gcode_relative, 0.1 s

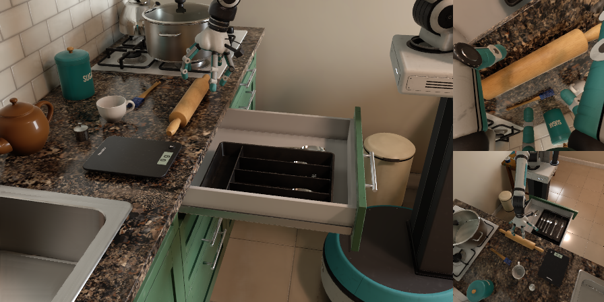R 734 241 260, 29 9 -95, 94 14 30, 106, tips 0 -59 147, 113 -37 129, 36 50 147, -36 50 147, -113 -37 129. Camera 376 1493 788, 19 -83 -52, -98 -22 -1

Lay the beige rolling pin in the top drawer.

G91 G1 X5.4 Y0.5 Z-5.3 A-0.6 B-1.1 C-1.9 S96.9
M100 (middle) -0.8 -1.1 0.0
M100 (ring) 0.8 -1.1 0.0
